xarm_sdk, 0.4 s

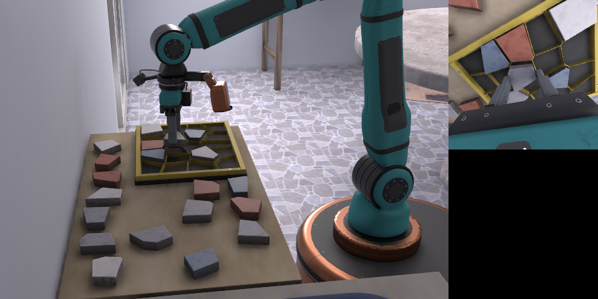R 648 164 863, 0 0 -100, -9 -100 0, 53. Camera 548 1505 1423, -2 -91 -41, -100 2 -1
arm.set_servo_cartesian([647.9, 163.7, 863.1, 180.0, 0.1, -5.1])
arm.set_gripper_position(411)

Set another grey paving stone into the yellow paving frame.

arm.set_servo_cartesian([647.7, 163.8, 852.3, 180.0, 0.2, -5.2])
arm.set_gripper_position(383)
